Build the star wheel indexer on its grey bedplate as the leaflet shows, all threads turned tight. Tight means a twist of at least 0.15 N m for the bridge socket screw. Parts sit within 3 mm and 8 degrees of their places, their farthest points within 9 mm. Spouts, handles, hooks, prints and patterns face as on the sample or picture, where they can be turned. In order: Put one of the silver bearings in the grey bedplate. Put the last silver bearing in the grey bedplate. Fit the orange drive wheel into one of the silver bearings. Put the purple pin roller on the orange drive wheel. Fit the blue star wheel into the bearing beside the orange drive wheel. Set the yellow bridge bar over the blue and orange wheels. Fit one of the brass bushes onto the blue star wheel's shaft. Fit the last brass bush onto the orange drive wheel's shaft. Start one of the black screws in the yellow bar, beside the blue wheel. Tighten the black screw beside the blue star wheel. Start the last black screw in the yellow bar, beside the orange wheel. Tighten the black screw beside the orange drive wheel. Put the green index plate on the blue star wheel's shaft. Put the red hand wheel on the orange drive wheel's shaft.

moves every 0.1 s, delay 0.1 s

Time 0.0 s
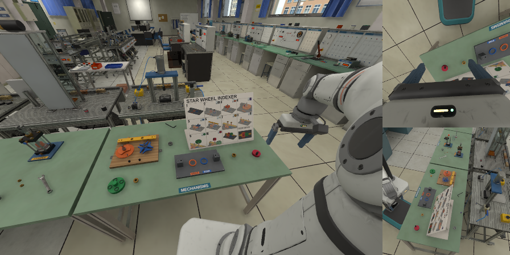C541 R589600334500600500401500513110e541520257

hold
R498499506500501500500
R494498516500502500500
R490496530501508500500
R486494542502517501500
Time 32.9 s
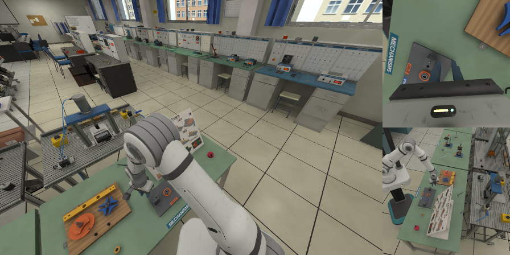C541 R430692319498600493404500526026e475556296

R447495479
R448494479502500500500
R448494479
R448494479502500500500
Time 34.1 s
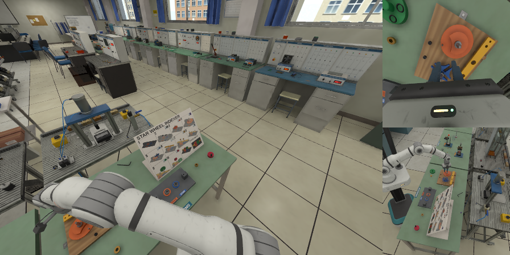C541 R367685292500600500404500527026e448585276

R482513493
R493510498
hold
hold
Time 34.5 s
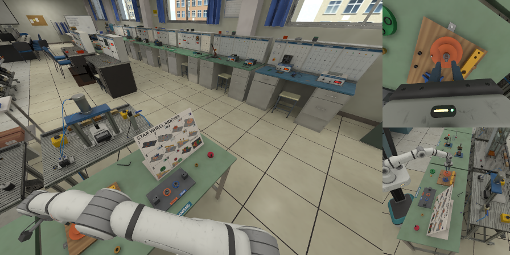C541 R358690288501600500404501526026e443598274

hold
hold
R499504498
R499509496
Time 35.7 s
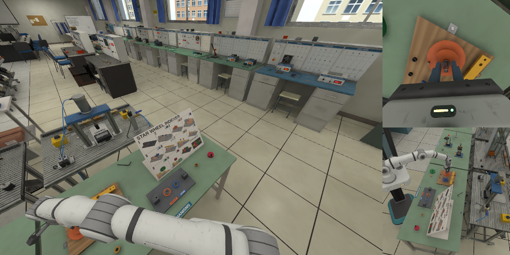C541 R357700287500600500404500526026e442605273

hold
hold
hold
hold
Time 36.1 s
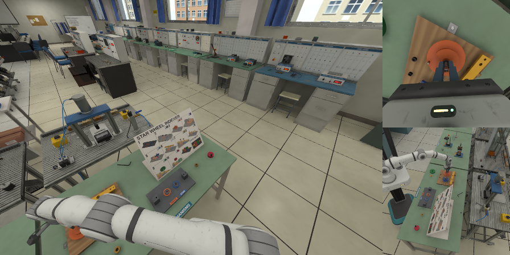C541 R357700287500600500404500526012e442606274

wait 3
R500489500
R502477500
R508462503500501501500
R519457507
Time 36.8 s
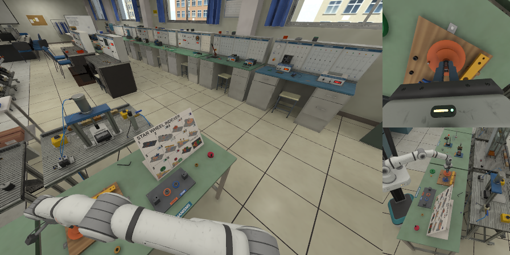C541 R358696287500600500404500526011e443602273

R532461514500503500500
R545472518500505499500
R552484521500507499500
R554490522500508500500
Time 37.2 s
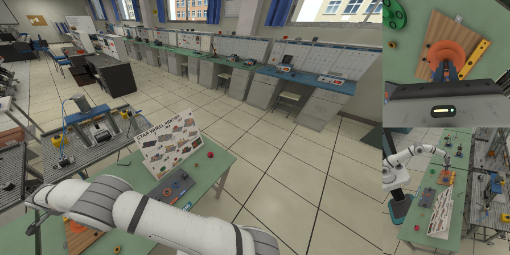C541 R369682292500600500405500530011e450580276

R555495523500509500500
R555497523500510500500
R555498522500510499500
R555497522500510499500
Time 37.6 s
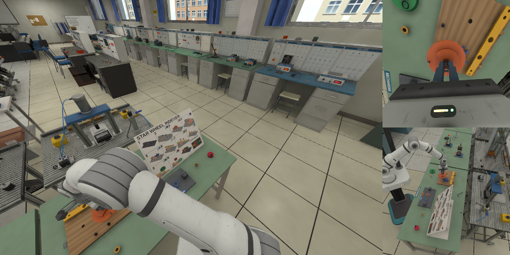C541 R391680302499600500409499542011e461563281

R554497522500510499500
R555497523500510500500
R554498523500510500500
R555498522500510500500
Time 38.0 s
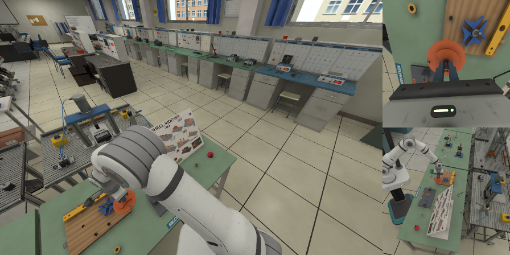C541 R413679311500600500416500554011e472553286

R554498522500509499500
R554498522500509499500
R554500523500508499500
R554504522500507500500
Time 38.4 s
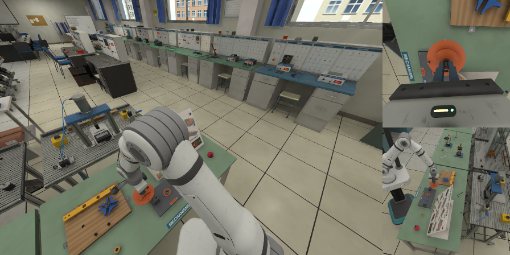C541 R435679321500600500424500565011e483546291

R551511521500505500500
R545517518500504499500
R530521512500502499500
R515520506
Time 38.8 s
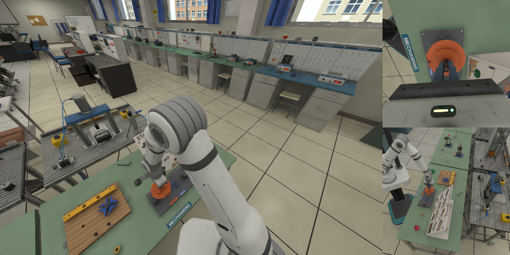C541 R455683329500600500430500571011e491544299

R504512502
R500504500
hold
hold
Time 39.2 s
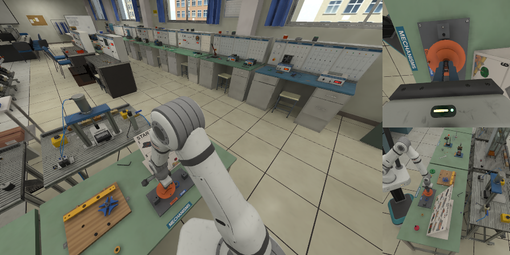C541 R459689331500600500430500572011e490547303

R501507500500501501500
R502515500
R502515500
R500510500
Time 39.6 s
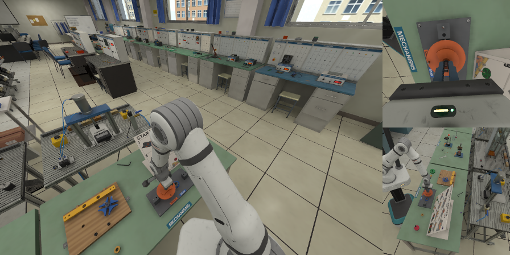C541 R459693331500600500431500572011e489549304

R500507500
R500509499
R500509500
R500510500
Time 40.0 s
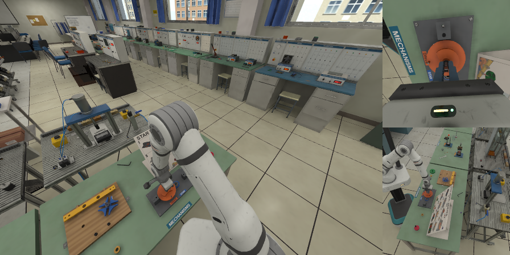C541 R460697331500600500431500572011e487552306

R501512500
R501513500
R501514500
hold
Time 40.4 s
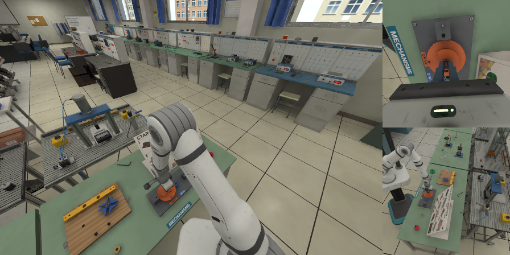C541 R459699332500600500431500572011e485554308

hold
R501506500
R501501500500500500513
R501500500
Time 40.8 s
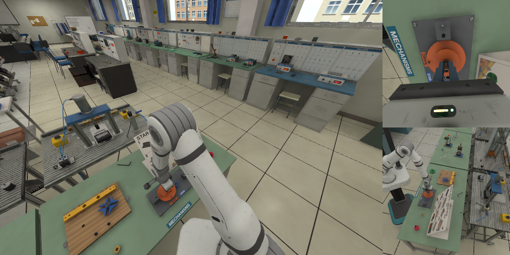C541 R459699331500600500431500572011e486554308

R501499499
hold
hold
R500500500
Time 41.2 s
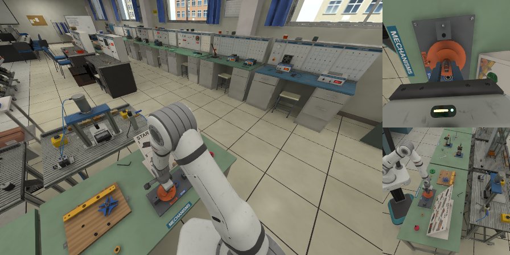C541 R460698331500600500431500572024e486553307

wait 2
R500491500
R500480500
R500465500
R500456500
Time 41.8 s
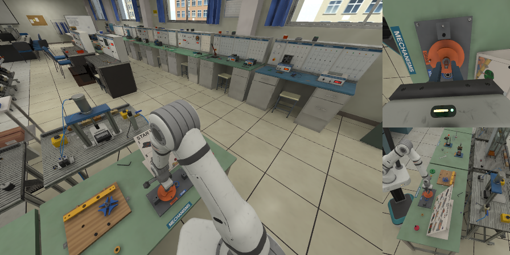C541 R460693331499600500431500572024e488551305

R500452500
R501454500
R500463500
R500475500
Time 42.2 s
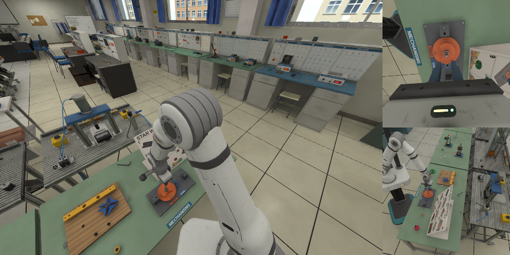C541 R460674331499600500431499572024e497540296

R500488500
hold
hold
hold
hold
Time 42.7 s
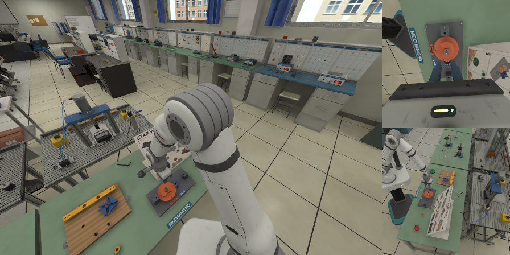C541 R460670331499600500431500572024e501536293

hold
B504500506
B512500516
R500500501 B520501530
R499501501 B528501545
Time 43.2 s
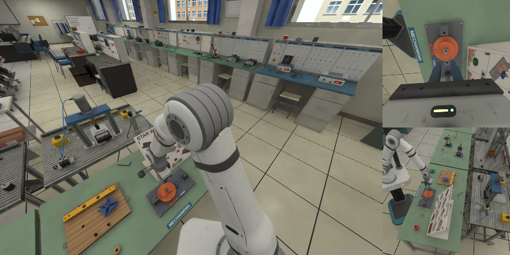C541 R460670331499600500431499572024e501536294

B536502558
B543503571
R499501501 B549504581
R499500500 B551504588
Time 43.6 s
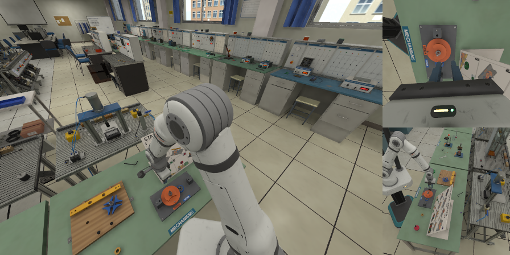C541 R459670331499600500431500572024e500536293

B554506594
B554508595
B552508592
B548509586
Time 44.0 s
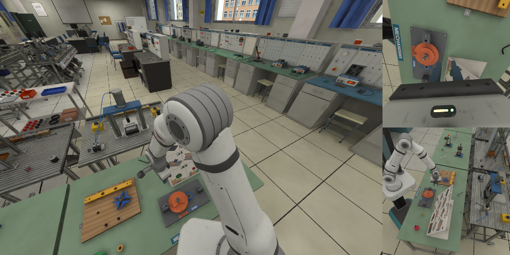C541 R459670331499600500431500572024e501536293

B544511572
B538513555
R499502502 B530512541
B522513526
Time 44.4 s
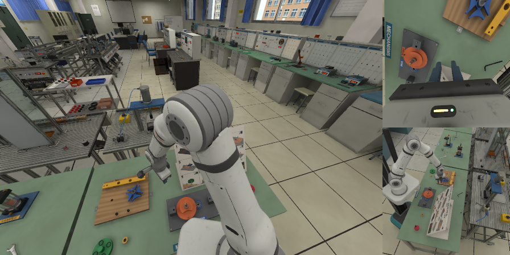C541 R460670330500600500431500572024e501536292

R501499500 B513516506
R500501503
hold
hold
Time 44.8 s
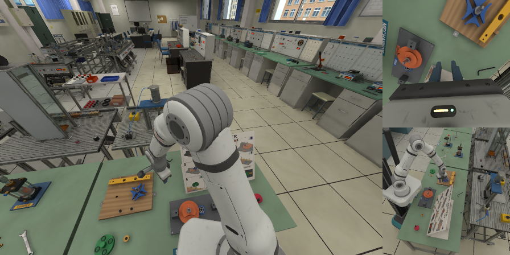C541 R460670330500600500431500572024e501536292

hold
hold
hold
R500500500
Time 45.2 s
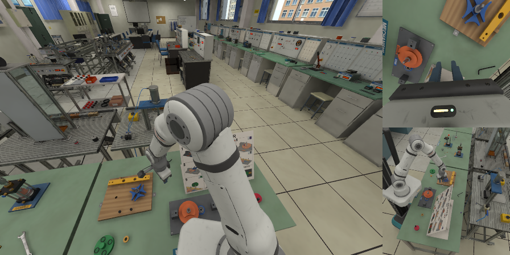C541 R460670331500600500431500572024e501536293

hold
hold
hold
R496499510500500500503 B500500500
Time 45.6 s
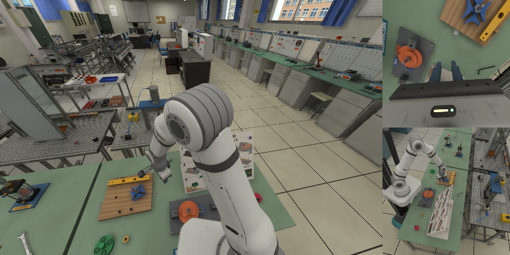C541 R460670331499600500431500572024e501536293

R491499521
R486499537500499500500
R482498545500498500500
R478497550500497500500
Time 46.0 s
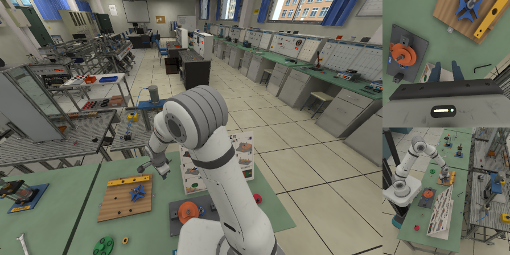C541 R456670338500600500430500572027e499539296

R478498554499497501500
R479499555499495501500
R481498554499494501500
R485500555499494501500
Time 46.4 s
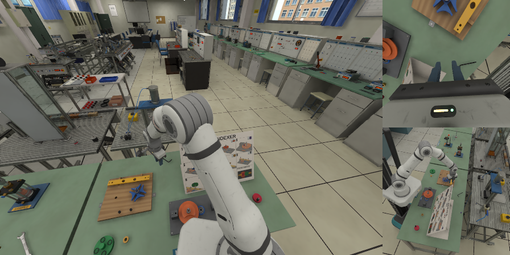C541 R447669360499600498427500568027e495549308

R491503556499494501500
R503508555499494501500
R514512552499494501500
R528516544499494501500
